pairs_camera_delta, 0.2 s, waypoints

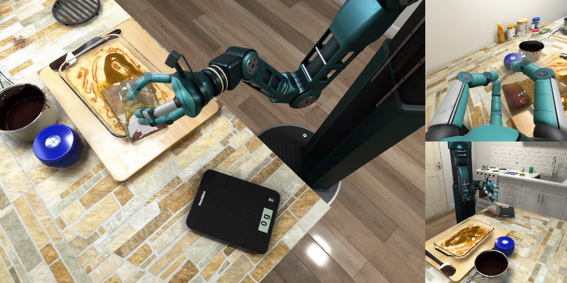R -152 -60 569, -93 34 15, -2 -45 89, 28, tips 0 -4 146, 34 19 153, -20 12 154. Camera 751, -1 -41 -91

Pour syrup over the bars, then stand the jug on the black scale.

position x=+4 y=+7 z=+0 rotation rx=+5.0 ry=-2.3 rz=+1.0 grip=-14 thumb thumb_x=+0 thumb_y=+17 thumb_z=-12 index index_x=-8 index_y=-4 index_z=-2 middle middle_x=+15 middle_y=-9 middle_z=-7
